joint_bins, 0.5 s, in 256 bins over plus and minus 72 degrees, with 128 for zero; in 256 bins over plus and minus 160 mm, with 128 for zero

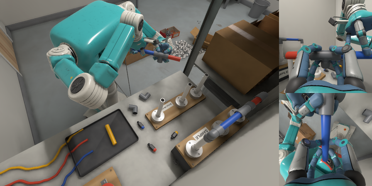R joints 101 46 -52 114 116 -82 -141, 320 -14 1086, -6 42 -90, -54 -77 -32, 23, tips 0 -18 121, 19 0 122, 0 19 121, -19 0 121. L joints 37 30 -28 118 -60 21 -105, 427 10 1084, 18 -90 40, -76 14 64, 33, tips 0 22 121, 22 0 122, 0 -24 121, -25 0 121. Torso joints 354. Base. Camera 606 -535 1580, -26 49 -83, 86 50 3

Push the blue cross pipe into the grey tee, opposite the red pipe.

128 126 127 123 127 127 125 17 127 128 128 128 128 129 128 128 128 128 128 128 128 128 128 128 128 128 128 37 128 128 128 128 128 128 128 128 128 128 128 128 128 128 128 128
